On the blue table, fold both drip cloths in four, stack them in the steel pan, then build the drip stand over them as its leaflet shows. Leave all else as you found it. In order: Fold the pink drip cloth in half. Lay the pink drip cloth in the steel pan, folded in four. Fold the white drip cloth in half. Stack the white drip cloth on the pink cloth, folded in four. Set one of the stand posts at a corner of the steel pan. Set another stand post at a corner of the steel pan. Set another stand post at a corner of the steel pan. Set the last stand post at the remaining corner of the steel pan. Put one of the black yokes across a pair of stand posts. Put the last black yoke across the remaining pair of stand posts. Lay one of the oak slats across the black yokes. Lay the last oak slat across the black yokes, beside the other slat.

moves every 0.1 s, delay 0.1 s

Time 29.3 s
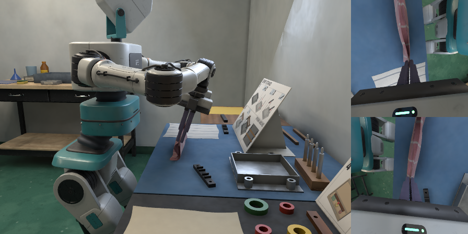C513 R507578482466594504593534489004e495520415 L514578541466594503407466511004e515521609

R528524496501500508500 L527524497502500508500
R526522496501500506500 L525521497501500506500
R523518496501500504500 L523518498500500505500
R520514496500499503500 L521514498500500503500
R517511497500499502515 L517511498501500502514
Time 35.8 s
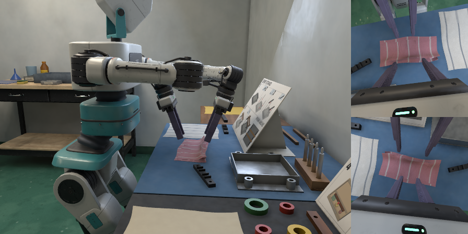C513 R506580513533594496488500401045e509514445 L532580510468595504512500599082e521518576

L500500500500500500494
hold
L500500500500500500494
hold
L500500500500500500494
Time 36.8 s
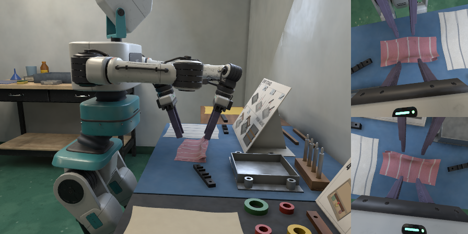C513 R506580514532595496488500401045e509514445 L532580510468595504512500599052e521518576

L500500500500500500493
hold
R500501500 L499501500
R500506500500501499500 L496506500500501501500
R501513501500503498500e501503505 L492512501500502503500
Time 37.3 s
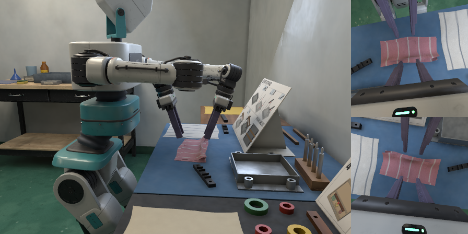C513 R506580514533594496488500401045e509514445 L532580510468595504512500599045e521519576

R502519501499503497500 L488518501501503503500
R503522501499503497500 L486521500501504503500
R502521501500503498500 L490520499500503502500
R501517500 L495518500500501501500
R500512500 L498514501
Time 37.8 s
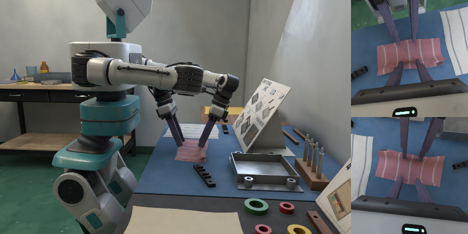C513 R507591514536593494483500402045e509519449 L526590510464593506517500599045e520525575

R500508500 L500509500
R500504500 L501505500500500500500
hold
hold
R500503500500500500494 L501504500500500500494
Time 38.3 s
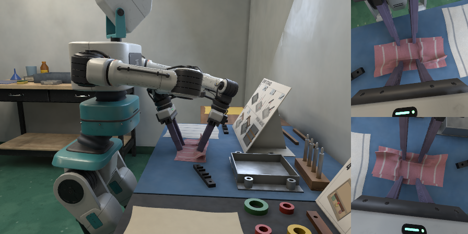C513 R507593514537593494483500402045e509520449 L526593511463593506517500598045e520526575

hold
hold
hold
R500503500500500501494
L500504501500500500494
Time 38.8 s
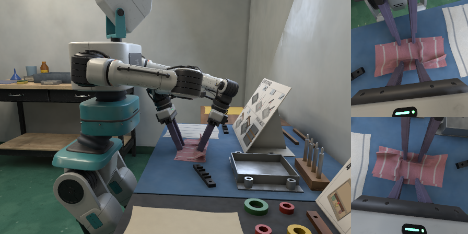C513 R507593514537593494483500402035e509520449 L526593510463593506518500598039e520526575

R500503500500500501494
L501504501501500500494
R500503499500500500494
L501504501500500500494
R500503499500500501494
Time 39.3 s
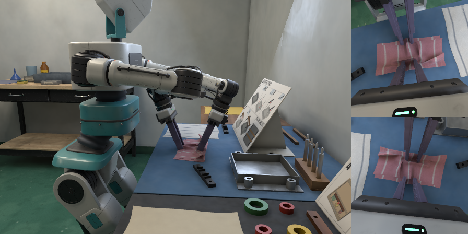C513 R507593514537593494483500401024e509520449 L526593510463593506518501598023e520526575

L501504502501499499494
R500503500500500501494
L501504502501500500494
R500503500500500501495
L501504502500500500495
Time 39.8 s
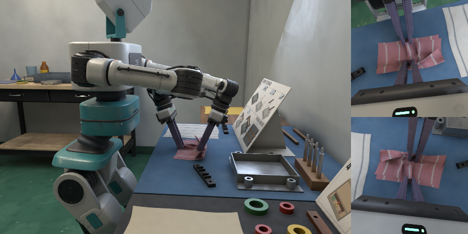C513 R507593514537593494483500401009e509520449 L526593510463593506518500598013e520526574

R500503499500500500497
L501504503501500500497
R500503500500500501497
L501504502501500499497
hold
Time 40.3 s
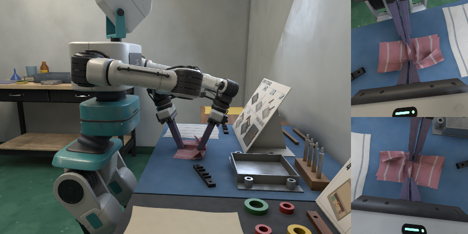C513 R507593514537593494483500401003e509520449 L526593510463593506518501598002e520526575

hold
L501504502501499500500
R500503500500500500504
R500499500 L501500502501500500504
R500490500 L501490502
R500477500 L501478501
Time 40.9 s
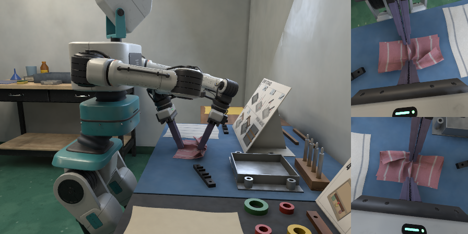C513 R507592514537593494483500401003e509519449 L526592510463593507517500598002e520525575

R500467499 L501467500500499500500
R502463497499498500500 L502463499499497500500
R505461494499495500500e498466491 L505461498499495500500e503473502
R507460491498492500500e495456485 L507460497499493501500e501469500
R508460489498490501500e492464480 L508460496499491501500e501474501
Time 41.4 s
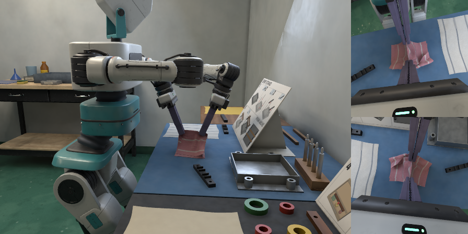C513 R509573512537593495488499401003e509503444 L528573510463593503512501599002e522512576

R508464490499491501500 L508463495499490500500
R507471491499493500500 L508470496499492500500
R505480493499494500500 L505480498499495500500
R503491497499497500500 L502491499
L501499500500499500500
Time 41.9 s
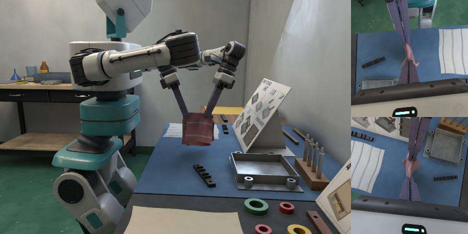C513 R512557508537593499503497400003e505496436 L531557508463593497498503600002e522505576

L500501500
hold
hold
hold
hold
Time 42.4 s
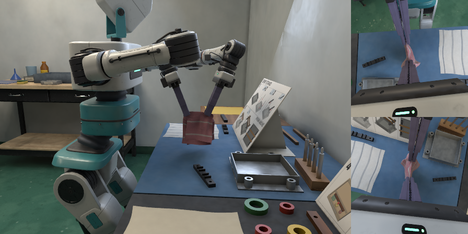C513 R512557508537593498502497400003e505496436 L531557508463593496498503600002e522505576

hold
hold
hold
hold
hold
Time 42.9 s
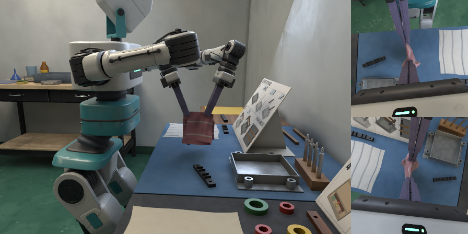C513 R512557508537593498502497400003e505496436 L531557508463593496498503600002e522505576

hold
hold
hold
hold
hold
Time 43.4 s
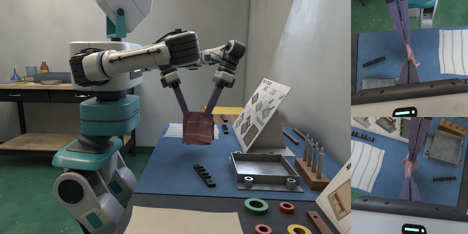C513 R512557508537593498502497400003e505496436 L531557508463593496498503600002e522505576

hold
hold
hold
hold
hold
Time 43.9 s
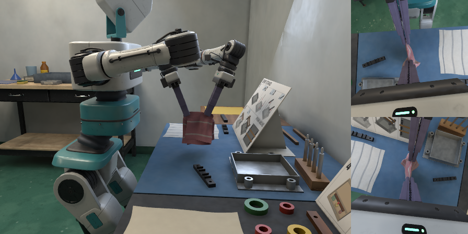C513 R512557508537593498502497400003e505496436 L531557508463593496498503600002e522505576

R505499495499496500500 L505499497499496500500
R510498488498492499500 L510498494498492499500
R515498481498487498500 L515497490497487499500
R519497477497484498500 L518496488496484498500
R522496476496483498500 L519495487496482497500
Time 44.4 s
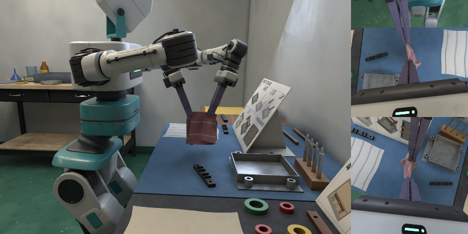C513 R517556502539592501517494402003e501497424 L536556505465593488483506598002e522505577

R523496476496482498500 L519495487496482497500
R523496475496482498500 L519496487496482498500
R523496475496482497500 L518496486496482498500
R523496476496482497500 L518496486496482498500
R523496477496482498500 L517496486496482498500
